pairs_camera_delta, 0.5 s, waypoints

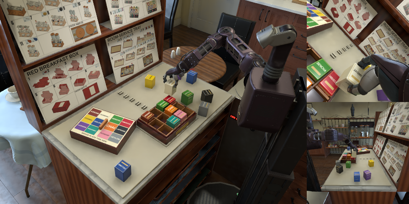R 96 -101 1422, -3 77 64, -83 -37 41, 47, tips 13 9 104, 20 68 105, 5 68 105, -8 35 47, -18 35 43. Base. Camera 994, 3 -77 -64

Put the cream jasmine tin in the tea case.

position x=-69 y=+67 z=-81 rotation rx=+0.0 ry=+4.3 rz=+3.8 grip=-15 thumb thumb_x=+1 thumb_y=+22 thumb_z=-4 index index_x=-1 index_y=-12 index_z=-2 middle middle_x=+0 middle_y=-10 middle_z=-3 ring ring_x=+0 ring_y=-1 ring_z=+1 little little_x=+0 little_y=+0 little_z=+0 | base forward=+0 left=+0 turn_left=+0.0
